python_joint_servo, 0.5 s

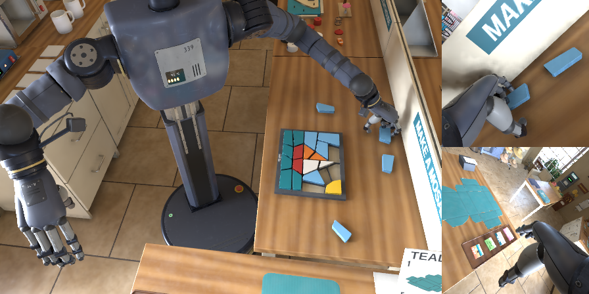R joints 59 68 -27 120 -110 97 -142, 481 -336 405, 0 0 -100, 100 0 0, 96, tips 15 -12 123, 21 106 124, 4 106 125, -13 107 122, -28 104 102. L joints -42 42 31 98 24 -47 49, 286 629 10, 1 2 -100, -63 -78 -2, 42, tips 16 -8 118, 15 -86 121, 7 -44 74, -10 -41 66, -21 -39 60. Torso joints 835. Base. Camera 882 -132 978, -62 17 -76, 36 93 -9
right.servo_j([1.029, 1.187, -0.476, 2.097, -1.911, 1.692, -2.475])
right.gripper.move(0.096)
right.move_thumb(0.015, -0.012, 0.123)
right.move_index(0.021, 0.106, 0.124)
right.move_middle(0.004, 0.106, 0.125)
right.move_ring(-0.013, 0.107, 0.122)
right.move_little(-0.028, 0.104, 0.102)
left.servo_j([-0.733, 0.740, 0.533, 1.718, 0.417, -0.822, 0.854])
left.gripper.move(0.042)
left.move_thumb(0.016, -0.008, 0.118)
left.move_index(0.015, -0.086, 0.121)
left.move_middle(0.007, -0.044, 0.074)
left.move_ring(-0.010, -0.041, 0.066)
left.move_little(-0.021, -0.039, 0.060)
torso.move(0.835)
base.move(0.000, 0.000, 0.000)

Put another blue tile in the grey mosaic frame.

left.servo_j([-0.717, 0.732, 0.516, 1.696, 0.405, -0.805, 0.852])
left.gripper.move(0.028)
left.move_thumb(0.016, -0.018, 0.107)
left.move_index(0.016, -0.077, 0.108)
left.move_ring(-0.010, -0.041, 0.065)
left.move_little(-0.021, -0.039, 0.059)
